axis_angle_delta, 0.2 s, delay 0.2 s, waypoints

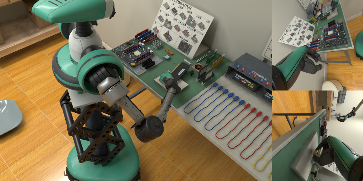R 461 -57 891, 68 34 -65, -42 90 3, 9, tips 15 31 124, 15 65 125, 7 44 67, -10 41 60, -22 41 54. L 294 572 1024, 1 0 -100, -73 68 0, 13, tips 15 -33 125, 24 -61 126, 7 -61 126, -10 -41 66, -21 -39 59. Base. Camera -123 -951 1964, 25 62 -74, 92 -38 -1

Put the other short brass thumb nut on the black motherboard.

right position: -0.2 0.1 0.3; rotation: -0.14 0.68 -0.72 15.2; gripper: 0.0; thumb: -0.1 0.3 0.0; index: 0.1 -0.4 -0.1; middle: 0.0 0.0 0.0; ring: 0.0 0.0 0.0; little: 0.0 -0.1 0.1
left position: 0.0 0.0 0.0; gripper: 1.4; thumb: 0.0 0.0 0.0; index: 0.0 0.0 0.0; middle: 0.0 0.1 0.0; ring: 0.0 0.0 0.0; little: 0.0 0.0 0.0
base: 0.0 0.0 0.0
